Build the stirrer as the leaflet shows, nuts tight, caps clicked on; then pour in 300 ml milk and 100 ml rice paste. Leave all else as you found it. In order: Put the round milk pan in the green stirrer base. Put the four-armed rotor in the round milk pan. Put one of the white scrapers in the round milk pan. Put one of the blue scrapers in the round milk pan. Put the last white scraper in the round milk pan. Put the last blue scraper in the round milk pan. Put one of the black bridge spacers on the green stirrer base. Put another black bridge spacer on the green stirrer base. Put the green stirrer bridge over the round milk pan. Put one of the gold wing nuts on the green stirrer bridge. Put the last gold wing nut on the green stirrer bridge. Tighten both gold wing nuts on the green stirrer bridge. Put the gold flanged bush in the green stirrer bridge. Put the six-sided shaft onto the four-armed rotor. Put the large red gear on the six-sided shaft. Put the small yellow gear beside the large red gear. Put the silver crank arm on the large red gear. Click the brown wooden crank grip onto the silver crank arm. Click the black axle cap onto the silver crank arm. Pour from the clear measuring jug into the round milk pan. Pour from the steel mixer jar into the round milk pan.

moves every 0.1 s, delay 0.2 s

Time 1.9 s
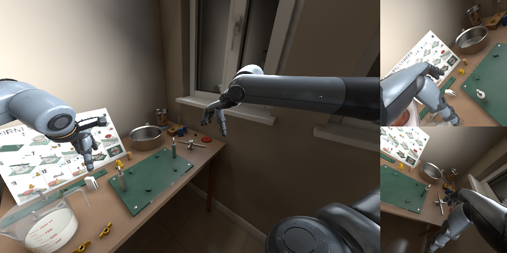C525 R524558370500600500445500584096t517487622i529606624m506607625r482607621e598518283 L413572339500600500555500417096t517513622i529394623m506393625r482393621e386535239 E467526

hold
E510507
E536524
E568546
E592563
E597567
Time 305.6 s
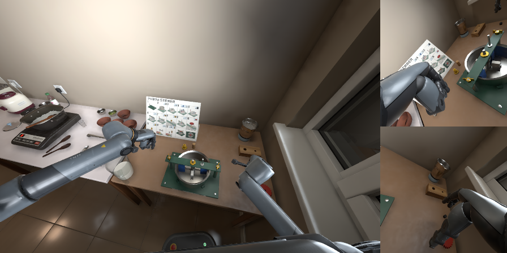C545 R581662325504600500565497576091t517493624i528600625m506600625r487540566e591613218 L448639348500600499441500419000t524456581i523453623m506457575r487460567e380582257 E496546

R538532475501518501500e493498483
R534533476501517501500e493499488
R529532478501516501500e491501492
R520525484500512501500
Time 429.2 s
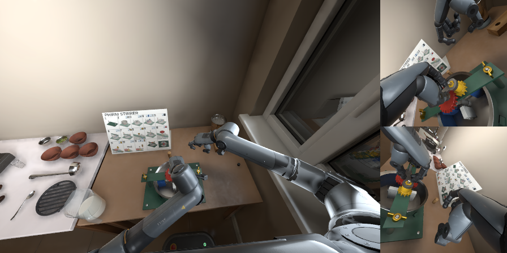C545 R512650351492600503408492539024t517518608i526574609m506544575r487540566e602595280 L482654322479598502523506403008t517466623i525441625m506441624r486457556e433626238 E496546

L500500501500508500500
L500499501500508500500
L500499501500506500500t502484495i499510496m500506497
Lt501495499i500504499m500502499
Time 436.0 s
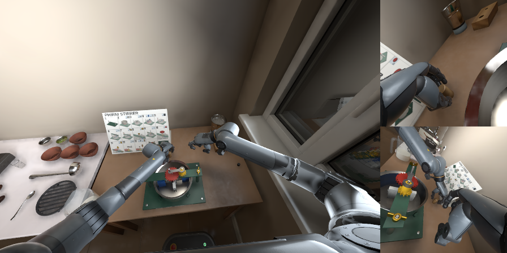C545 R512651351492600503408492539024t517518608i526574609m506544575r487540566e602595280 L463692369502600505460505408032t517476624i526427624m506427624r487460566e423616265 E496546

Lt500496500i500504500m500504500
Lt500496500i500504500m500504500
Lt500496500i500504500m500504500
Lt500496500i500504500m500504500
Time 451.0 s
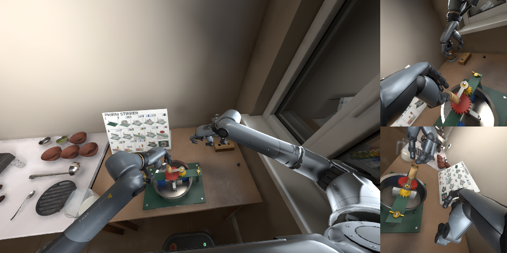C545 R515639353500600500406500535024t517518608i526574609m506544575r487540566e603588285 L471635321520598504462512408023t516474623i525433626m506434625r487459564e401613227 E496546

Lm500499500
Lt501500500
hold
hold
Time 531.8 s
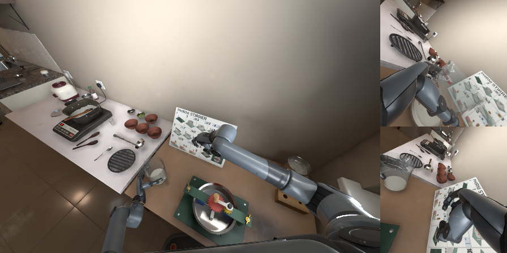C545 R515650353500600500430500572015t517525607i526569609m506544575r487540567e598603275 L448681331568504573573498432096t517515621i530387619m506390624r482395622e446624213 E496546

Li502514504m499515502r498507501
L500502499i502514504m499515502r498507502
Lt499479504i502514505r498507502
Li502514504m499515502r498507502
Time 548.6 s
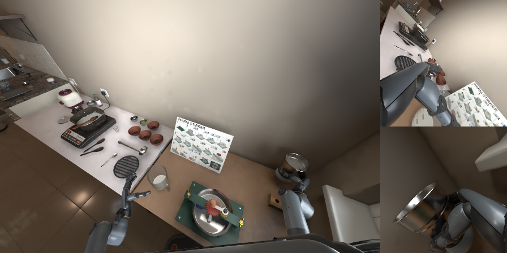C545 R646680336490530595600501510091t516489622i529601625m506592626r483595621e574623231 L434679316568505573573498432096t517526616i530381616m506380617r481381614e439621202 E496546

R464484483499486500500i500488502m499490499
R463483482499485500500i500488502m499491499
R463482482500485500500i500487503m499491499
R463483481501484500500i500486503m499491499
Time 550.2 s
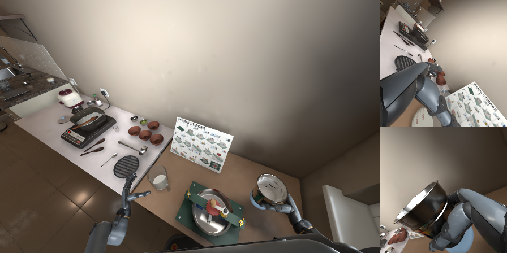C545 R585661296419528551554502584091t516489622i528600625m506592626r483595621e607582196 L434679316568504573573498432096t517526616i530381616m506380617r481381614e439621202 E496546

R473498465502485502500i501488502m498490499
R472498465502486502500i501487503m498491500
R472498466502486501500i501486503m498491500
R471499467502487501500i501487503m498491500
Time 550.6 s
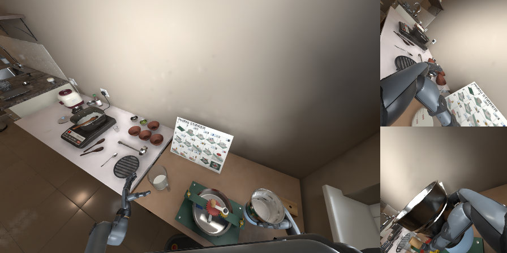C545 R573660281409524532534501594091t516489622i529601625m506592626r483595621e611576198 L434679316568504573573498432096t517526616i530381616m506380617r481381614e439621202 E496546

R469500469501488500500i501488502m499490499
R466501472501488500500i501488502m499490499
R464502475500489500500i501487503m498490499
R461503479499491499500i501486503m498491499
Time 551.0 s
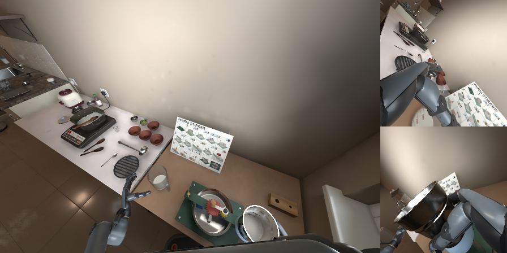C545 R557660265404523514514499599091t516489622i529601625m506592626r483595621e612573199 L434679316568504573573498432096t517526616i530381616m506380617r481381614e439621202 E496546

R459504484499493498500i501487503m498491500
R458504490498494498500i501488502m499491499
R457506496498495498500i501488502m499490499
R459507501498496498500i501487503m499491500
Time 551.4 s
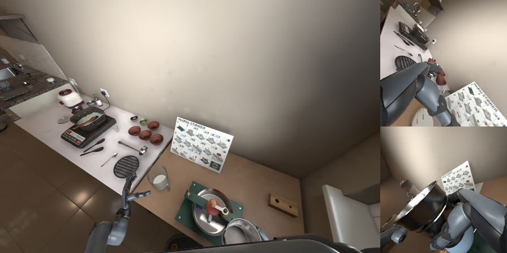C545 R540662257403525502502501600091t516489622i528601625m506592626r483595621e610577198 L434679316568504573573498432096t517526616i530381616m506380617r481381614e439621202 E496546

R461508505498497498500i501486503m499491500
R465509509498498498500i501487503m499491500
R468510512498499499500i501488502m499490499
R473511514499499499500t502512502i501488502m499490499
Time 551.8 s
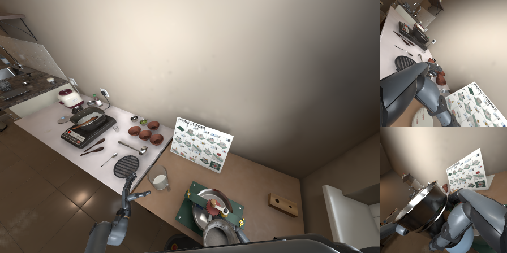C545 R523666259404527497498503600091t516489622i528600626m506592626r483595621e606585197 L434679316568504573573498432096t517526616i530381616m506380617r481381614e439621202 E496546

R476511516500499500500i501487503m499490499
R480510516500499500500i501486503m499491499
R484509515501499501500i501487503m499491499
R489507512501499501500i501488502m499491499
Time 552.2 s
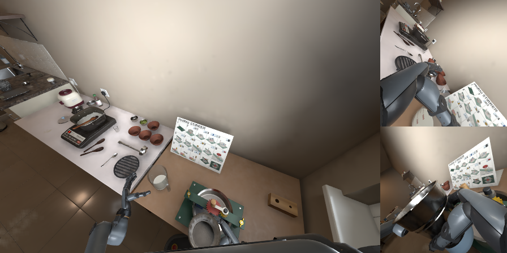C545 R513670264404527495496504600091t516489622i528600625m506592626r483595621e602593200 L434679316568504573573498432096t517526616i530381616m506380617r481381614e440621202 E496546

R494505508i501488502m499490499
R498502504i501487503m498491500
Ri501486503m498491500
Ri501487503m498491500
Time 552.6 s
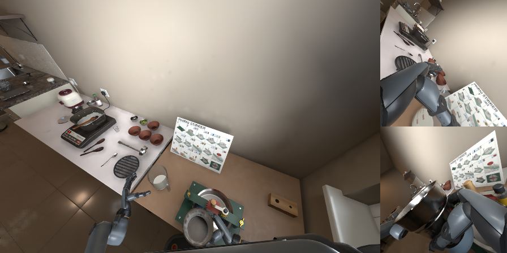C545 R508674269404526495495503600091t516489622i529601625m506592626r483595621e599600204 L434679316568505573573498432096t517526616i530381616m506380617r481381614e440621202 E496546

Ri501488502m498490499
Ri501488502m498490499
Ri501487503m498490499
R500499500500499500500i501486503m498491499
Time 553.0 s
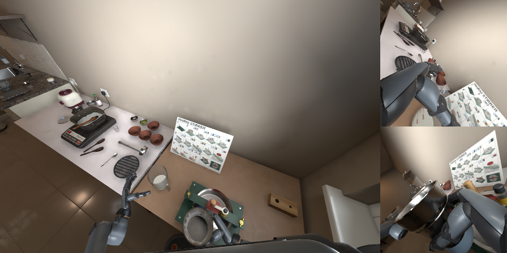C545 R508674269404526495495503600091t516489622i529601625m506592626r483595621e599600204 L434679316568504573573498432096t517526616i530381616m506380617r481381614e440621202 E496546

Ri501487503m498491500
Ri501488502m498491499
Ri501488502m498491499
R498500498498500502500i501487502m498491499
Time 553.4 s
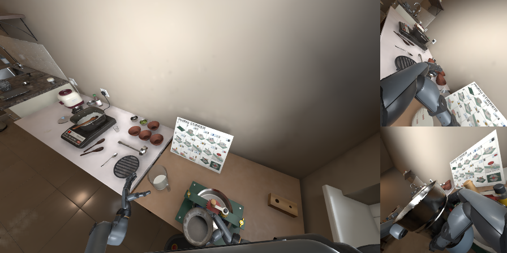C545 R508674269404526494494503600091t516489622i528600625m506592626r483595621e599600204 L434679316568504573573498432096t517526616i530381616m506380617r481381614e439621202 E496546

R497502497495500504500i501486503m498491500
R495505495491500507500i501486503m498491500
R494506494489500509500i501487503m498491500
R493505493488500510500i501487502m498491499
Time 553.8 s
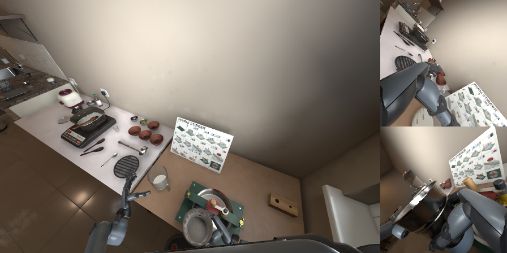C545 R507675267402520492494510599091t515489622i528600625m506592626r483595621e599601207 L434679316568504573573498432096t517526616i530381616m506380617r481381614e440621202 E496546

R493504492488500511500i502488502m498491499
R494504493487500511500i502488502m498490499
R494503493487500511500t503512502i502490502m498489499
R494502494488500511500t502531505i499480500m500481497r501494500
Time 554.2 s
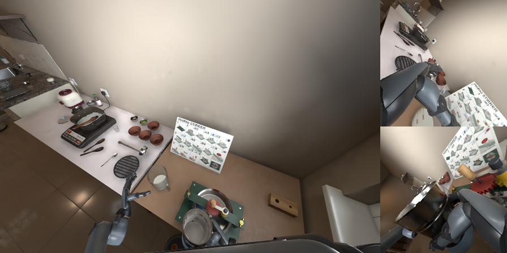C545 R505676264401505490492525597089t516490622i528598626m506593626r483595621e599604210 L434679316568504573573498432096t517526616i530381616m506380617r481381614e439621202 E496546

R495502494488500511500r501489500
R496502495488499511500
R496501495487499511500r500496500
R496500496487500511500
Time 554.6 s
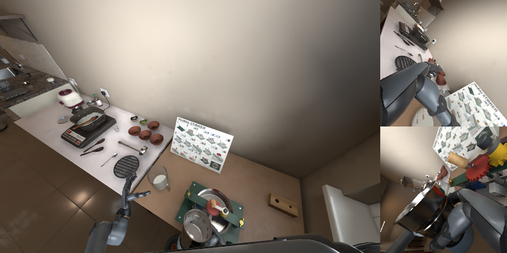C545 R502677262401486491487541590089t515489622i528595625m506593625r483591621e598607215 L434679316568504573573498432096t517526616i530381616m506380617r481381614e440621202 E496546

R496500496488500511500
R496500496488500511500
R497500497488500510500
R498500498488499510500
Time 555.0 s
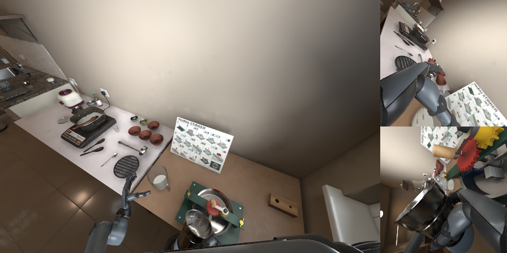C545 R501677260406467496477555580089t515489622i528596625m506593625r483592621e597610220 L434679316568504573573498432096t517526616i530381616m506380617r481381614e440621202 E496546

R499501499488499511500
R499500499490500509500
R499500499493500505500
R499500499497500503500
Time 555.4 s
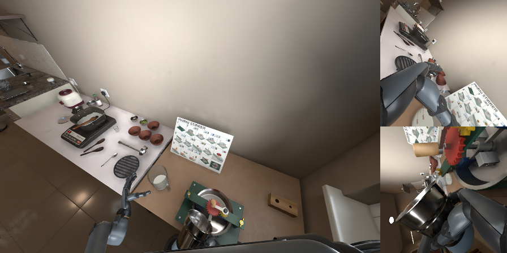C545 R501677260411454502469563571089t515490622i528596625m506593625r483593621e596612223 L434679316568504573573498432096t517526616i530381616m506380617r481381614e440621202 E496546

R499499500499500501500
hold
hold
hold
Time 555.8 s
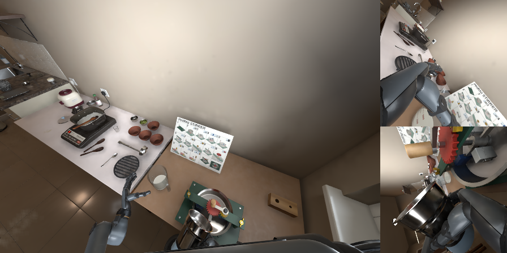C545 R500677260413452504467565568089t515490622i528596625m506593625r483593621e595613224 L434679316568504573573498432096t517526616i530381616m506380617r481381614e440621202 E496546

hold
hold
hold
R500499500
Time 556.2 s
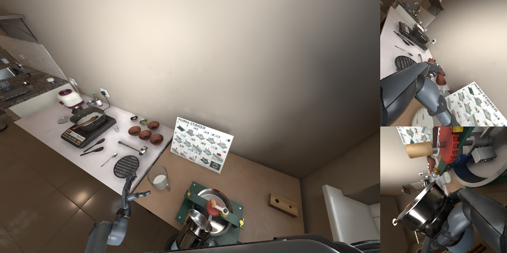C545 R500677260413452504467565568089t515490622i528596625m506593625r483593621e595612224 L434679316568504573573498432096t517526616i530381616m506380617r481381614e440621202 E496546

hold
hold
hold
hold
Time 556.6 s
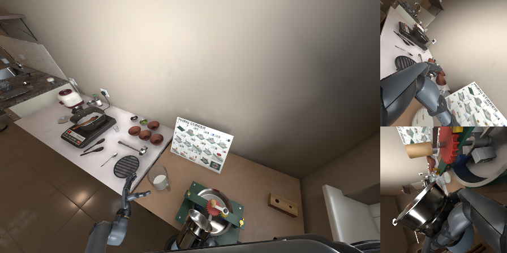C545 R500677260413452504467565568089t515490622i528596625m506593625r483593621e595612224 L434679316568504573573498432096t517526616i530381616m506380617r481381614e440621202 E496546

hold
hold
R500499500499500502500
R500499500497500503500
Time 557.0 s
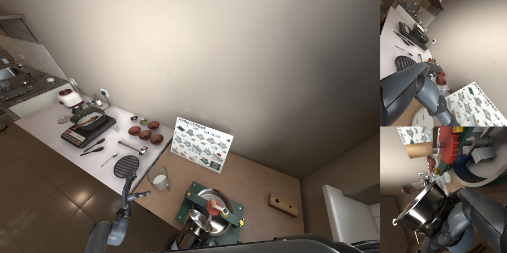C545 R500677260413452504467565568089t515490622i528596625m506593625r483593621e595612224 L434679316568504573573498432096t517526616i530381616m506380617r481381614e440621202 E496546

R499499500495500505500
R499500499493500506500
R500500500493500506500
R500499501493500506500
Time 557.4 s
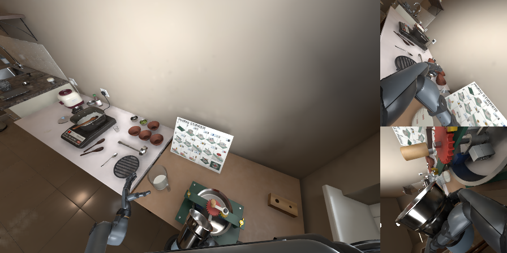C545 R500677260415447507463567565089t515490622i528596625m506594625r483593621e594613225 L434679316568504573573498432096t517526616i530381616m506380617r481381614e439621202 E496546

R500498501494500506500
R500498500494500505500
R500498500494500505500
R500498501494500505500
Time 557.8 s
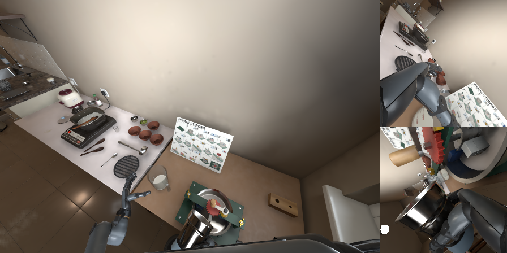C545 R501677260420441512458570558089t515490622i528596625m506594625r483593621e593614226 L434679316568504573573498432096t517526616i530381616m506380617r481381614e440621202 E496546

R501499501494500505500
R501498501494500506500
R501498502494500506500
R501498502494500505500
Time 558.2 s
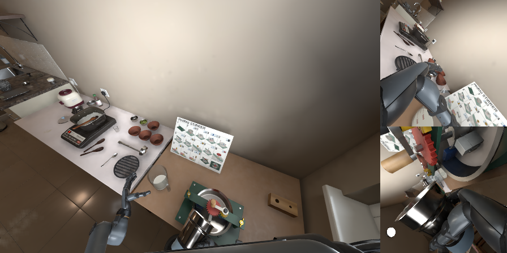C545 R502677261424437518453571552089t515490622i528596625m506594625r483593621e593615227 L434679316568504573573498432096t517526616i530381616m506380617r481381614e440621202 E496546

R501498501494500505500
R501498501494500505500
R501498502494500505500
R501498502494500506500
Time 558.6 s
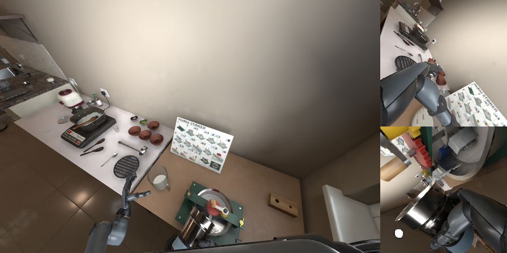C545 R502676262430433524447572545089t516490622i528596625m506594625r483593621e592615229 L434679316568504573573498432096t517526616i530381616m506380617r481381614e440621202 E496546

R502497502494500506500
R502497502494500505500
R502498503494500505500
R501498503494500506500
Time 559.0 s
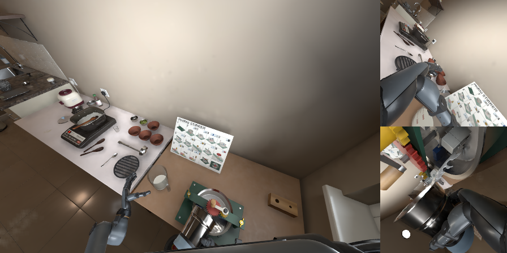C545 R503675263435430530442571539089t516490622i528596625m506594625r483592621e592616229 L434679316568504573573498432096t517526616i530381616m506380617r481381614e440621202 E496546

R501498502494500506500
R501498502494500505500
R502498502496500503500
R501499501497500502500
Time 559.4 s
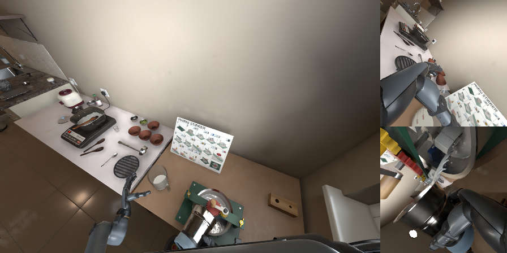C545 R504675264441428536436569533089t516490622i528596625m506594625r483592621e592616230 L434679316568504573573498432096t517526616i530381616m506380617r481381614e440621202 E496546

L500500500
R500499500
hold
hold
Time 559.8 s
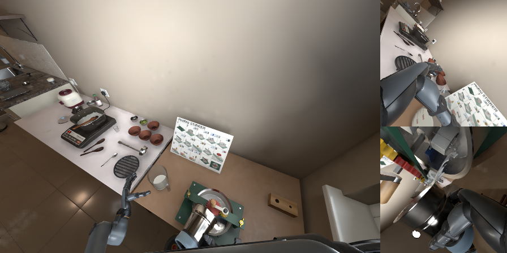C545 R505675265443428538434569531089t516490622i528596625m506594625r483592621e592616231 L434679316568504573573498432096t517526616i530381616m506380617r481381614e439621202 E496546

hold
hold
hold
hold
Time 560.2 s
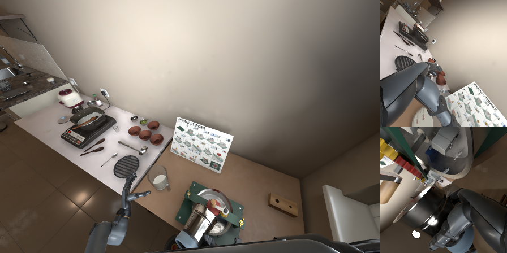C545 R505675265442428538434569531089t516490622i528596625m506594625r483592621e592616231 L434679316568504573573498432096t517526616i530381616m506380617r481381614e439621202 E496546

hold
hold
hold
hold
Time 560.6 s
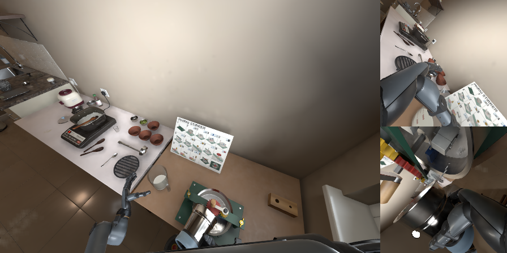C545 R505675265442428538434569531089t516490622i528596625m506594625r483592621e592616231 L434679316568504573573498432096t517526616i530381616m506380617r481381614e440621202 E496546

hold
hold
hold
hold
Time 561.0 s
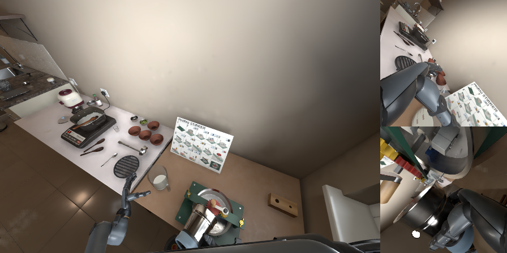C545 R505675265442428538434569531089t516490622i528596625m506594625r483592621e592616231 L434679316568504573573498432096t517526616i530381616m506380617r481381614e439621202 E496546

hold
hold
hold
hold
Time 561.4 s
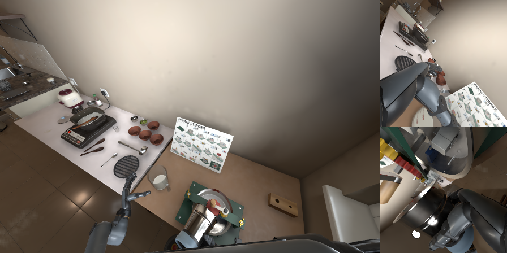C545 R505675265442428538434569531089t516490622i528596625m506594625r483592621e592616231 L434679316568504573573498432096t517526616i530381616m506380617r481381614e440621202 E496546

hold
hold
hold
hold
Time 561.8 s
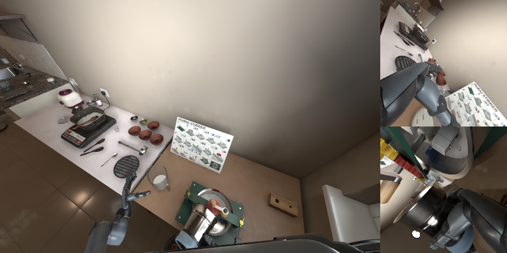C545 R505675265442428538434569531089t516490622i528596625m506594625r483592621e592616231 L434679316568504573573498432096t517526616i530381616m506380617r481381614e440621202 E496546

hold
hold
hold
hold
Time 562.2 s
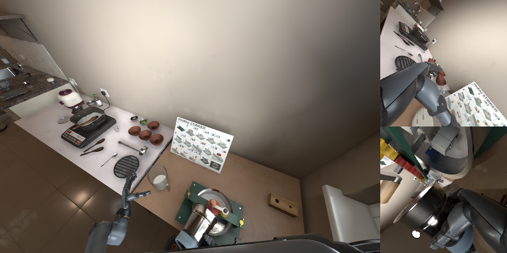C545 R505675265442428538434569531089t516490622i528596625m506594625r483592621e592616231 L434679316568504573573498432096t517526616i530381616m506380617r481381614e440621202 E496546

hold
hold
hold
hold
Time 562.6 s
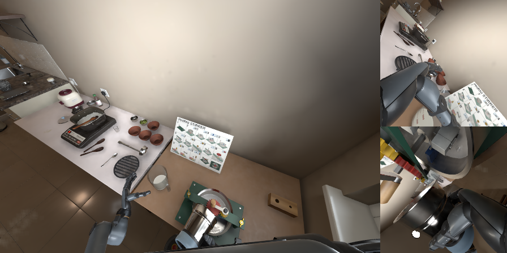C545 R505675265442428538434569531089t516490622i528596625m506594625r483592621e592616231 L434679316568504573573498432096t517526616i530381616m506380617r481381614e440621202 E496546

hold
hold
hold
hold
